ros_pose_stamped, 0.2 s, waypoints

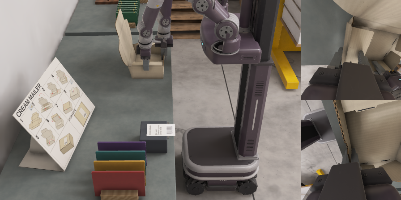R 338 -82 34, 0 0 -100, 100 -4 0, 7. L 431 70 79, 0 -19 -98, -3 -98 19, 50. Base. Camera 358 1808 1103, 3 -81 -58, -100 -1 -3
right_pose: {position: {x: 0.3381, y: -0.0817, z: 0.0337}, orientation: {x: -0.721, y: -0.693, z: -0.001, w: 0.002}}
right_gripper: {position: 0.0073}
left_pose: {position: {x: 0.4308, y: 0.0702, z: 0.0791}, orientation: {x: 0.996, y: -0.013, z: 0.003, w: 0.093}}
left_gripper: {position: 0.0496}
base: {forward: 0.0000, left: 0.0000, turn_left: 0.000}

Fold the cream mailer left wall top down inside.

right_pose: {position: {x: 0.3377, y: -0.0817, z: 0.0307}, orientation: {x: -0.721, y: -0.693, z: 0.004, w: 0.005}}
right_gripper: {position: 0.0000}
left_pose: {position: {x: 0.4274, y: 0.0690, z: 0.0733}, orientation: {x: 0.996, y: -0.016, z: -0.002, w: 0.084}}
left_gripper: {position: 0.0446}
